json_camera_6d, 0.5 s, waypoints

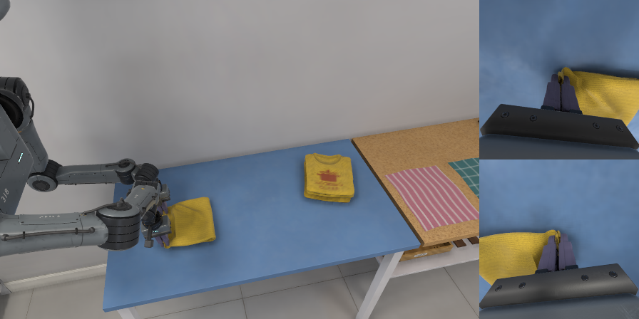R -279 306 1264, 14 70 70, -97 24 -4, 8. L -306 204 1374, 14 71 69, 97 -24 4, 7. Base. Camera 1895, -4 -73 -68
{"right": {"position": [-0.279, 0.306, 1.264], "rotation": [0.196, 0.671, -0.715, -0.970, 0.237, -0.043], "gripper": 0.008}, "left": {"position": [-0.306, 0.204, 1.374], "rotation": [-0.194, -0.664, 0.722, 0.971, -0.237, 0.044], "gripper": 0.007}, "base": [0.000, 0.000, 0.000]}

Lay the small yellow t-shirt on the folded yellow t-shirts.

{"right": {"position": [-0.276, 0.310, 1.265], "rotation": [0.195, 0.665, -0.721, -0.970, 0.238, -0.043], "gripper": 0.006}, "left": {"position": [-0.305, 0.206, 1.376], "rotation": [-0.194, -0.664, 0.722, 0.971, -0.237, 0.044], "gripper": 0.004}, "base": [0.000, 0.000, 0.000]}
